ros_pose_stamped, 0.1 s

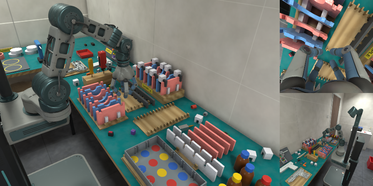R 452 -109 124, 1 0 -100, 94 -33 1, 37, tips 0 -28 157, 28 0 157, 0 28 157, -28 0 157. Base. Camera -9 -923 699, 48 70 -53, 83 -56 1
pose: {position: {x: 0.4517, y: -0.1093, z: 0.1236}, orientation: {x: 0.816, y: 0.578, z: 0.002, w: 0.002}}
gripper: {position: 0.0368}
thumb: {thumb_x: 0.0000, thumb_y: -0.0277, thumb_z: 0.1571}
index: {index_x: 0.0281, index_y: 0.0000, index_z: 0.1574}
middle: {middle_x: 0.0000, middle_y: 0.0281, middle_z: 0.1572}
ring: {ring_x: -0.0278, ring_y: 0.0000, ring_z: 0.1570}
base: {forward: 0.0000, left: 0.0000, turn_left: 0.000}

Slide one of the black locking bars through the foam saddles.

pose: {position: {x: 0.4693, y: -0.0948, z: 0.1215}, orientation: {x: 0.768, y: 0.640, z: 0.002, w: 0.002}}
gripper: {position: 0.0367}
thumb: {thumb_x: 0.0000, thumb_y: -0.0283, thumb_z: 0.1573}
index: {index_x: 0.0277, index_y: 0.0000, index_z: 0.1573}
middle: {middle_x: 0.0000, middle_y: 0.0285, middle_z: 0.1576}
ring: {ring_x: -0.0276, ring_y: 0.0000, ring_z: 0.1570}
base: {forward: 0.0001, left: 0.0000, turn_left: 0.001}
